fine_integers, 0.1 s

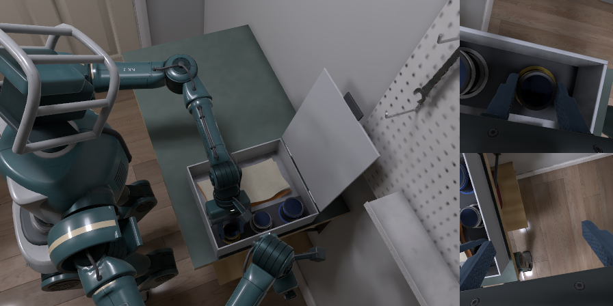R 406 -386 207, 26 1 -97, 0 -100 -1, 110. L 366 -223 47, 0 -41 -91, -100 0 0, 45. Base. Camera 164 -510 1119, 24 42 -87, 93 -36 7
40636,-38629,20658,-31072,79,-4072,11000,36576,-22285,4676,19840,-19886,4238,4511,0,0,0

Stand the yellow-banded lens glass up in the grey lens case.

40639,-38625,20663,-31071,78,-4075,11000,36477,-22237,4676,19840,-19882,4218,6011,-1,-2,-1
